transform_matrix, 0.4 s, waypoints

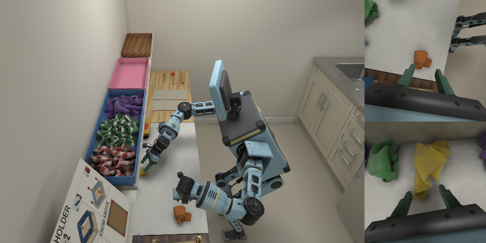R 687 60 53, 60 20 -77, 29 -96 -3, 68. L 451 424 198, -1 -34 -94, -100 0 1, 51. Base. Camera 518 1239 1348, -5 -78 -62, -100 5 2
right matrix: 0.745 0.290 0.600 0.687 0.208 -0.957 0.204 0.060 0.634 -0.027 -0.773 0.053; gripper: 0.068
left matrix: -0.001 -1.000 -0.007 0.451 -0.940 0.003 -0.342 0.424 0.342 0.006 -0.940 0.198; gripper: 0.051
base: 0.000 0.000 0.000

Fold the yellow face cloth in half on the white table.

right matrix: 0.743 0.289 0.603 0.707 0.207 -0.957 0.204 0.065 0.636 -0.027 -0.771 0.028
left matrix: -0.001 -1.000 -0.007 0.451 -0.939 0.003 -0.343 0.424 0.343 0.006 -0.939 0.197
